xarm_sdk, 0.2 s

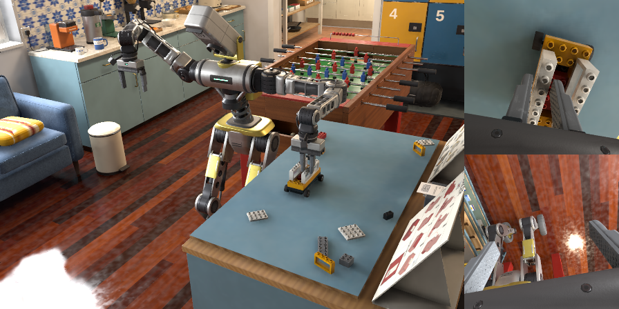R 377 -272 1142, 0 0 -100, 0 -100 0, 110. L 366 529 929, 0 0 -100, 0 -100 0, 23. Base. Camera 1738 1110 1743, -75 -49 -45, -53 85 -5
right.set_servo_cartesian([376.8, -272.4, 1141.6, 180.0, 0.0, -0.1])
right.set_gripper_position(850)
left.set_servo_cartesian([366.0, 529.4, 928.6, -179.9, -0.2, 0.0])
left.set_gripper_position(176)
base.move(0.0, 0.0, 0.0)

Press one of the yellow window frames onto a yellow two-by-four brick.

right.set_servo_cartesian([376.7, -272.5, 1141.5, 180.0, -0.1, -0.1])
left.set_servo_cartesian([351.8, 537.3, 972.5, -180.1, -0.8, 4.0])
